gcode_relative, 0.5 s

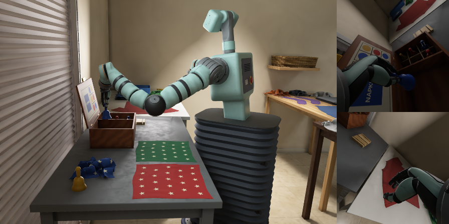R 453 -309 188, 0 0 -100, 94 34 0, 23, tips 13 21 105, 18 57 105, 4 57 106. L 545 392 187, 0 -1 -100, -83 56 0, 5, tips 12 -32 105, 19 -49 104, 4 -50 104. Base. Camera -344 1395 478, 46 -86 -24, -88 -48 3

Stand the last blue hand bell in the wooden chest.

T1 G91 G1 X0.0 Y0.0 Z0.0 A0.0 B0.0 C0.0 S23.3
T2 G91 G1 X57.4 Y-56.5 Z-3.4 A0.3 B-0.1 C-10.5 S0.0
